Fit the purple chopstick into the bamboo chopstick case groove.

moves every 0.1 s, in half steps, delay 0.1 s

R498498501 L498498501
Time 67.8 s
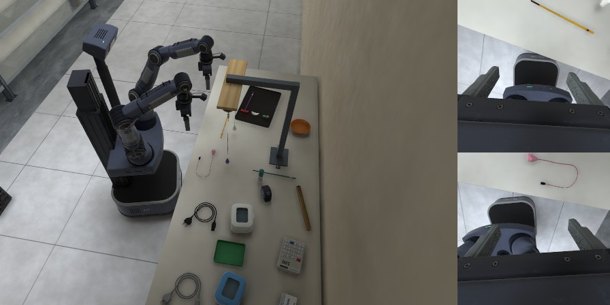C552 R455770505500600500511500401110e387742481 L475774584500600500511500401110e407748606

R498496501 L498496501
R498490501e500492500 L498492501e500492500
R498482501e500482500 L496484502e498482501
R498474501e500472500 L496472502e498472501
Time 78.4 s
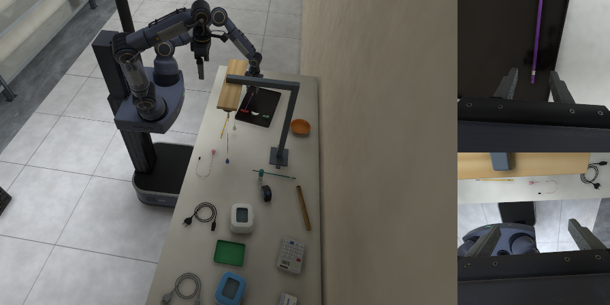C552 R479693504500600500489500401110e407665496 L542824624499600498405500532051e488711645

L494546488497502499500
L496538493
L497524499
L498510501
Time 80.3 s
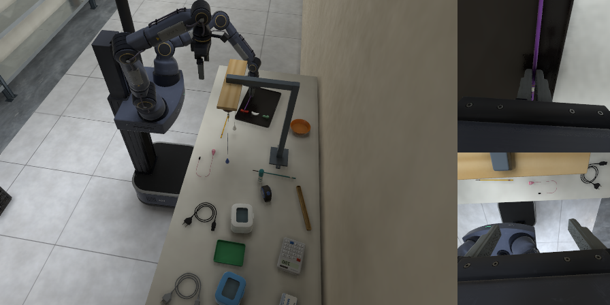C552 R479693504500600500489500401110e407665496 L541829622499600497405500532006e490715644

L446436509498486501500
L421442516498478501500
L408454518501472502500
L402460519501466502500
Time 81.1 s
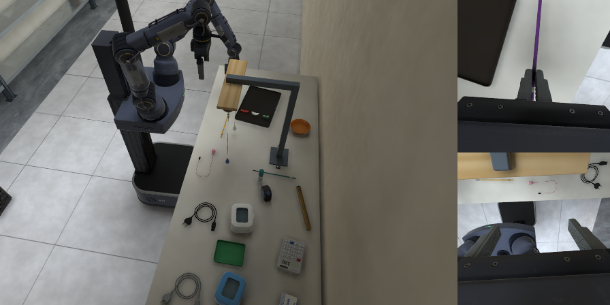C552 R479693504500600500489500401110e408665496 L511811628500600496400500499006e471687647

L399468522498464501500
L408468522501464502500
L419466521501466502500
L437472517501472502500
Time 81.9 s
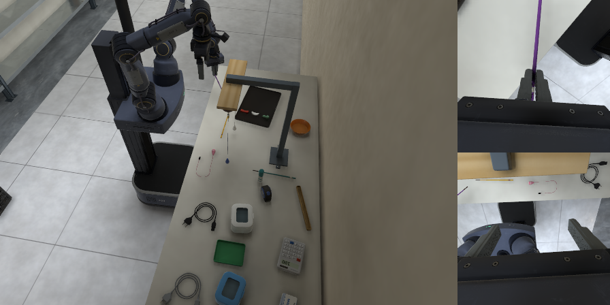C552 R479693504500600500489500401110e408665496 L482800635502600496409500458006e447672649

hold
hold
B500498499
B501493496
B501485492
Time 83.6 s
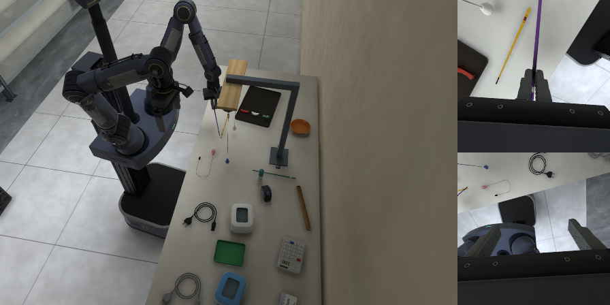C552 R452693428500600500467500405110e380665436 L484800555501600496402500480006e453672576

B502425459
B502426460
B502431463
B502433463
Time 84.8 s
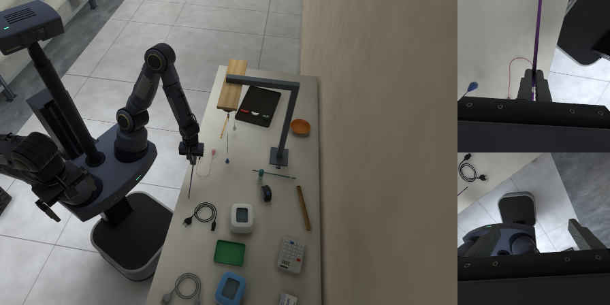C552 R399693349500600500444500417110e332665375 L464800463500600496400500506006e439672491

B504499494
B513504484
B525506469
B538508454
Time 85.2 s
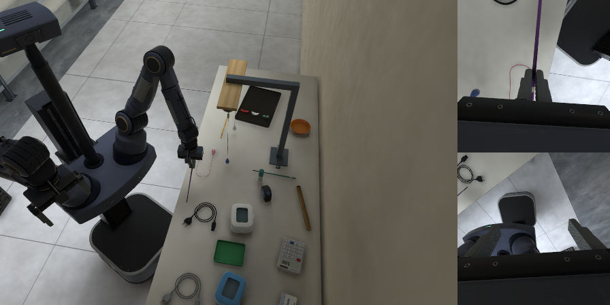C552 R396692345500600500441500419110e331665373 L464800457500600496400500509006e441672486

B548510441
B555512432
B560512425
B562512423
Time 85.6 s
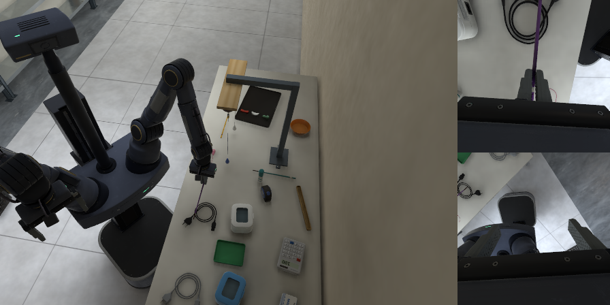C552 R396693334500600500431500427110e336665370 L478800436499600496402500522006e463672465

B561512424
L496498502500500500500 B559512427
B552511436
B545510445
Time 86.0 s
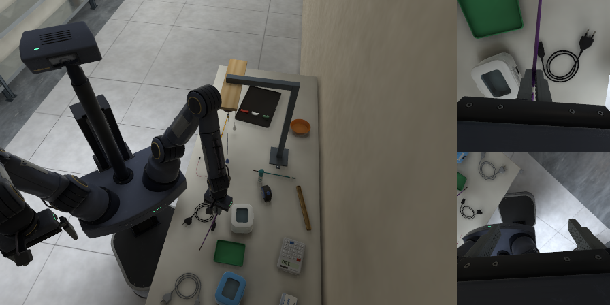C552 R394693314500600500416500446110e342665365 L497800394498600497411500545006e486672430

L498498501 B533507459
B520504474
B509502488
hold
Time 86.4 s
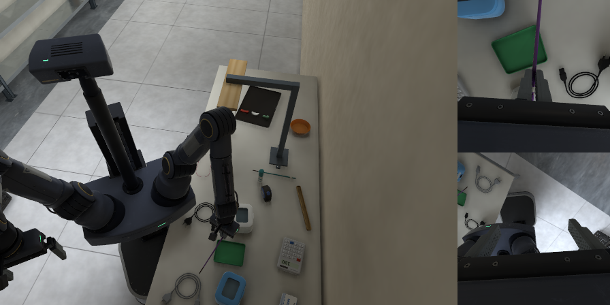C552 R390693305500600500410500456110e345665362 L503800372497600497417499555006e496671408

hold
hold
hold
hold
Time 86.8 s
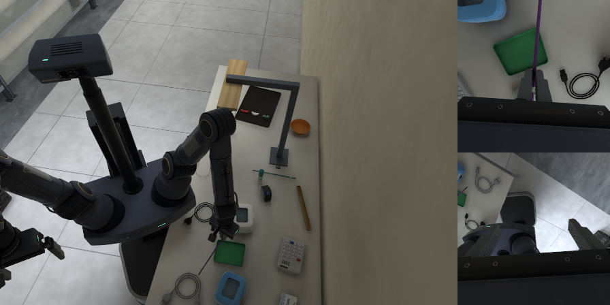C552 R389693305500600500410500457110e345665361 L503800371498600497417500556006e497672408

hold
L500498504
L508496512500498500500
L519492524497494499500
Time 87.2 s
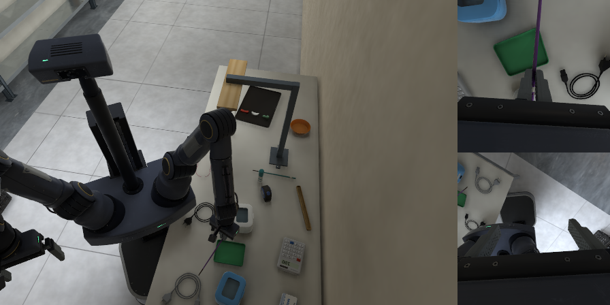C552 R389693305500600500410500457110e345665361 L503800370498600497417500556006e497672408

L539486545496488500500
L554480562495484498500
L565476575495482498500
L566476576495482498500
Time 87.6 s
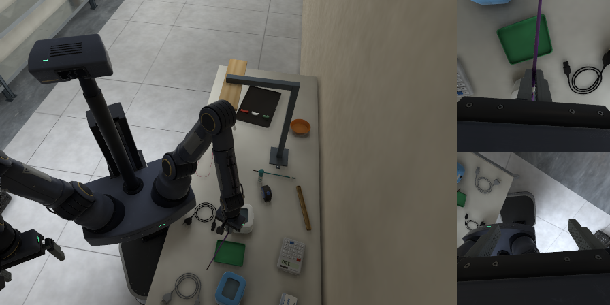C552 R389693305500600500410500457110e345665361 L510797378498600494413501550006e496670417

L571478578495482498500
L573482577495482498500
L575486576495482498500
L574490575495482498500
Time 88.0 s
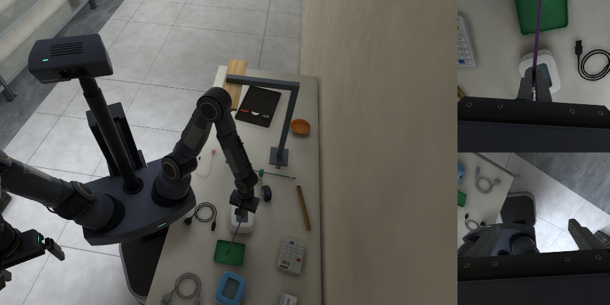C552 R389693305500600500410500457110e345665361 L525793394500599490408504538006e493668427

L578494575495482498500
L579498572495482498500
L582502568495482498500
L585504569495480498500
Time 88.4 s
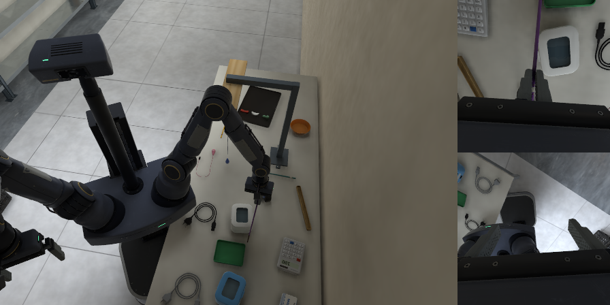C552 R389693305500600500410500457110e345665361 L540792408502599486404506526006e496670429

L582510568495482498500
L580516569495482498500
L577526568495482498500
L574536566495482498500
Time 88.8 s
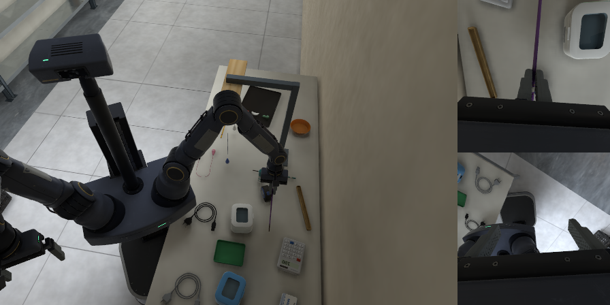C552 R389693305500600500410500457110e345665361 L556793421504598483401507514006e505676430

L568548559495482498500
L565558557494480496500
L557568554494482496500
L550570551496486497500
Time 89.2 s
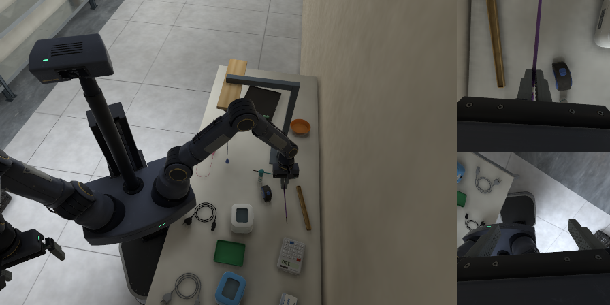C552 R390693305500600500410500457110e345665361 L573804435508597479400508499006e518687434

L542566544497490499500
L536554536
L523536524499498498500
L513522516
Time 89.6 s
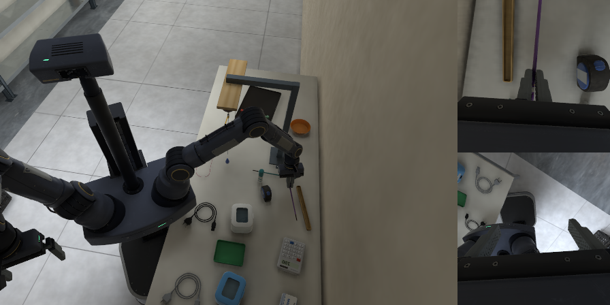C552 R390693305500600500410500457110e345665361 L582817444510597477401508492006e528701439

R496500500 L504510507
hold
hold
hold
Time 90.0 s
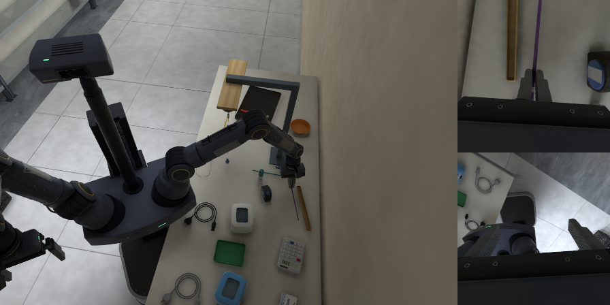C552 R390693305500600500410500457110e345665361 L584821446510597477401509491006e530705440

hold
hold
L497496499
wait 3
L506502499
L516506496
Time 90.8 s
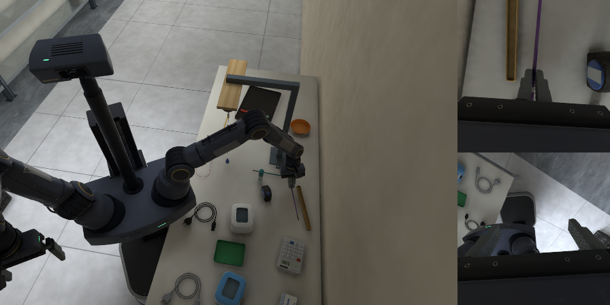C552 R390693305500600500410500457110e345665361 L584820446510597477401509491006e530705440

L529512494
L538514492
L543518492
L540518491
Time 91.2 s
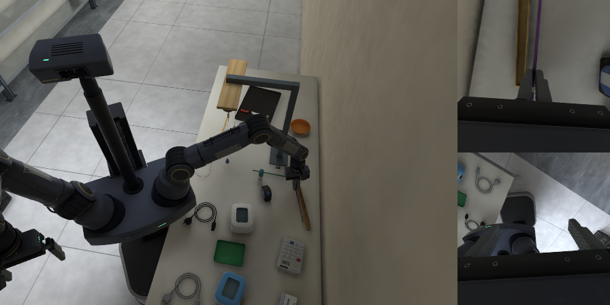C552 R390693305500600500410500457110e345665361 L591823444510597477401508491006e533710439

L530520489502498499500
L520520486
L511518486
L503514487
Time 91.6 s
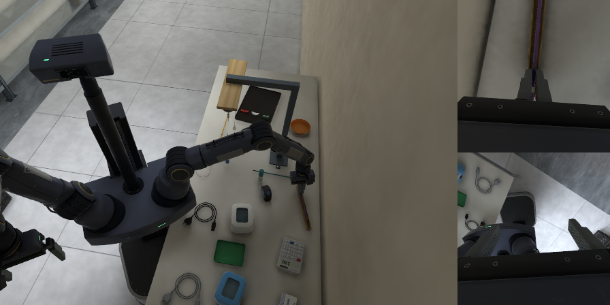C552 R390693305500600500410500457110e345665361 L597827442510597478401508491006e536717437

L500510491
L497506495
hold
hold
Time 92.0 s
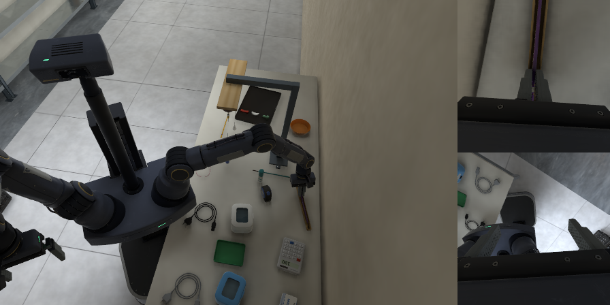C552 R390693305500600500410500457110e345665361 L598830440510597478401509491006e537719436

hold
L498498501500500500515
hold
hold
hold
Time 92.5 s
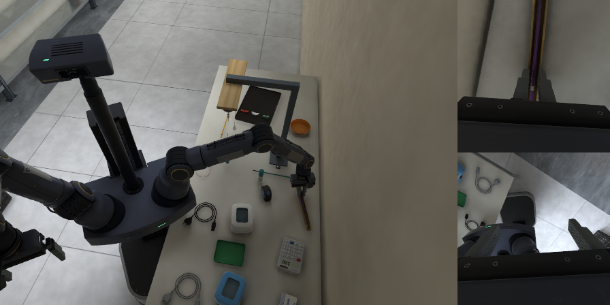C552 R390693305500600500410500457110e345665361 L598830440510597478401508491020e537720436

L498494501499500498522
L498486501
L496472502500500500540
L494446501500500500538e489464488
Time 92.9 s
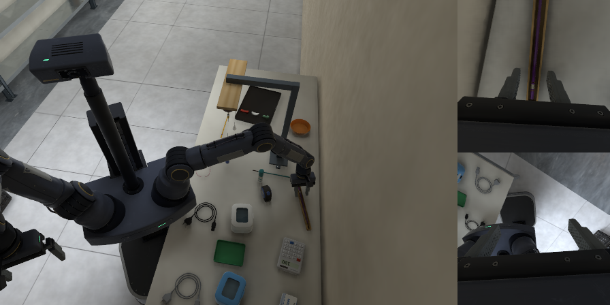C552 R390693305500600500410500457110e345665361 L598830440511597478401509491042e537719437

L491424500500500500540e480446488
L480410497500500500540e470430490
L470408498e463424494
L468426498e466436495
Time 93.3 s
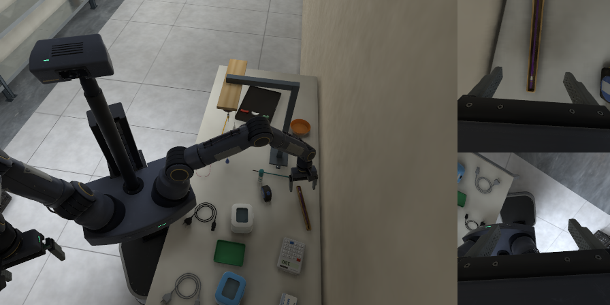C552 R390693305500600500410500457110e345665361 L595814440511597478401509491107e533708435

L476454497
L486478498
L494492501
hold
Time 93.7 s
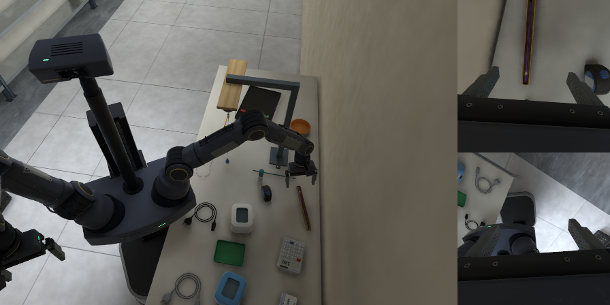C552 R390693305500600500410500457110e345665361 L591805439511597478401509491110e527699434

hold
hold
hold
hold
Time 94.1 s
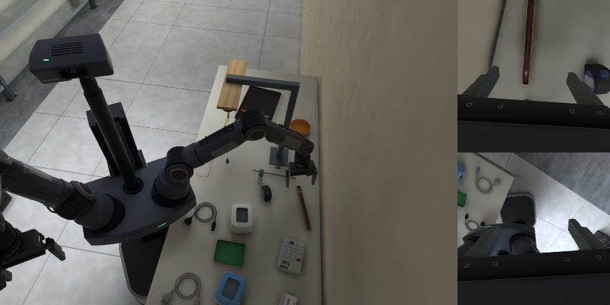C552 R390693305500600500410500457110e345665361 L591805439511597478401509491110e527699434

hold
hold
hold
hold
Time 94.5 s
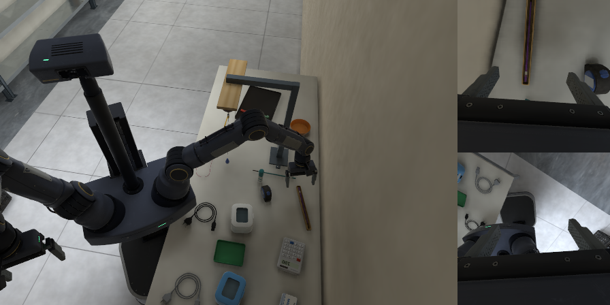C552 R390693305500600500410500457110e345665361 L591805439511597478401509491110e527699434

done
